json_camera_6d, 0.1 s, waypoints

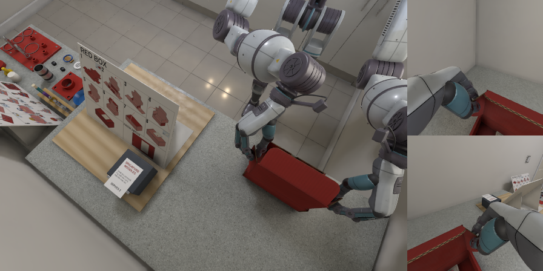R 151 53 612, 9 80 60, -99 14 -3, 0, tips 22 47 152, 30 66 154, 5 63 153. L 356 182 552, -49 41 76, -19 -91 37, 0, tips 21 -48 152, 29 -68 154, 6 -64 154. Base. Camera 1620, -2 -37 -93
{"right": {"position": [0.151, 0.053, 0.612], "rotation": [0.106, 0.587, -0.803, -0.990, 0.138, -0.030], "gripper": 0.000, "thumb": [0.022, 0.047, 0.152], "index": [0.030, 0.066, 0.154], "middle": [0.005, 0.063, 0.153]}, "left": {"position": [0.356, 0.182, 0.552], "rotation": [-0.848, -0.035, -0.529, -0.193, -0.909, 0.368], "gripper": 0.000, "thumb": [0.021, -0.048, 0.152], "index": [0.029, -0.068, 0.154], "middle": [0.006, -0.064, 0.154]}, "base": [0.000, 0.000, 0.000]}

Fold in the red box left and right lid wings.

{"right": {"position": [0.168, 0.058, 0.610], "rotation": [0.036, 0.538, -0.842, -0.999, 0.053, -0.008], "gripper": 0.000, "thumb": [0.023, 0.060, 0.148], "index": [0.030, 0.057, 0.151], "middle": [0.006, 0.059, 0.151]}, "left": {"position": [0.346, 0.167, 0.559], "rotation": [-0.797, 0.007, -0.604, -0.286, -0.885, 0.367], "gripper": 0.000, "thumb": [0.024, -0.062, 0.147], "index": [0.029, -0.056, 0.150], "middle": [0.007, -0.059, 0.151]}, "base": [0.000, -0.001, 0.001]}
